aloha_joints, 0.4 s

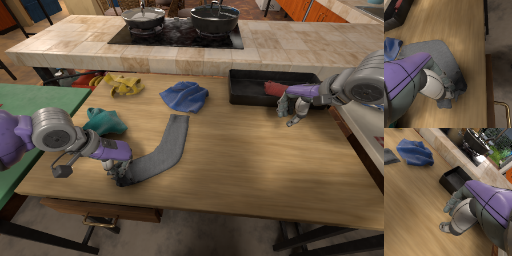R joints 114 73 -95 115 -116 53 -141, 517 -277 952, 0 0 -100, 98 20 0, 22, tips 15 28 124, 21 65 125, 4 65 125, -13 66 122. L joints 106 69 -104 119 78 -47 -10, 399 217 839, -11 20 -97, -47 85 23, 0, tips 14 -37 126, 22 -49 125, 4 -51 126, -13 -47 122. Torso joints 426. Base. Head 0 49. Camera 167 0 1305, 66 0 -75, 0 -100 0
[1.842, 1.198, -1.822, 2.072, 1.370, -0.827, -0.177, 0.00, 0.014, -0.037, 0.126, 0.022, -0.049, 0.125, 0.004, -0.051, 0.126, -0.013, -0.047, 0.122, 1.991, 1.269, -1.657, 2.000, -2.027, 0.928, -2.461, 0.23, 0.015, 0.028, 0.124, 0.021, 0.065, 0.125, 0.004, 0.065, 0.125, -0.013, 0.066, 0.122, 0.426, 0.000, 0.000, 0.000, 0.001, 0.850]

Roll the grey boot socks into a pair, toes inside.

[1.887, 1.078, -1.823, 2.041, 1.350, -1.022, -0.066, 0.00, 0.017, -0.057, 0.119, 0.020, -0.039, 0.121, 0.004, -0.045, 0.123, -0.013, -0.047, 0.122, 1.990, 1.269, -1.657, 2.000, -2.027, 0.928, -2.461, 0.24, 0.015, 0.028, 0.124, 0.021, 0.066, 0.125, 0.004, 0.066, 0.125, -0.013, 0.066, 0.122, 0.426, 0.000, 0.000, 0.000, 0.002, 0.849]
